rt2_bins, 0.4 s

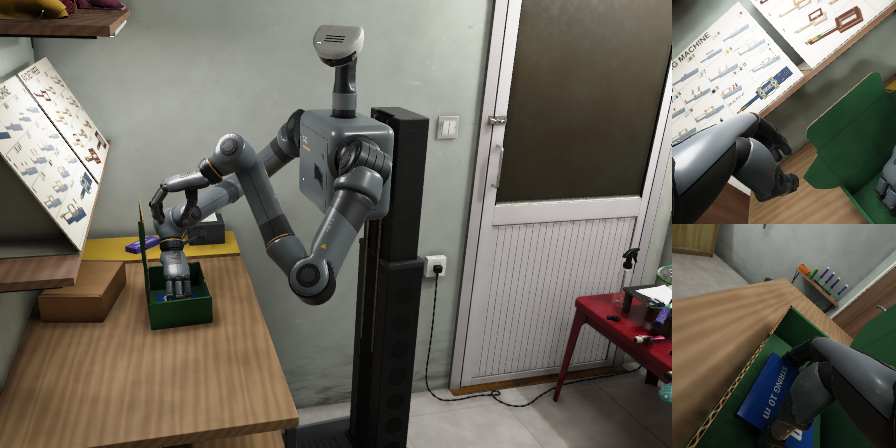R 470 -86 19, 0 2 -100, 4 100 2, 96, tips 17 -15 121, 29 103 124, 6 102 125, -18 103 121. L 501 66 313, 25 -6 -97, -96 14 -25, 28, tips 17 -24 124, 26 -69 125, 6 -69 125, -15 -69 121. Base. Camera 639 1490 807, -34 -88 -34, -94 35 4

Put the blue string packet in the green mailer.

0 128 128 128 128 128 128 0 128 119 125 128 132 127 128 134 128 129 131 127 128 128 128 128 128 128 180 128 128 128 128 128 128 128 128 128 128 128 128 128 128 128
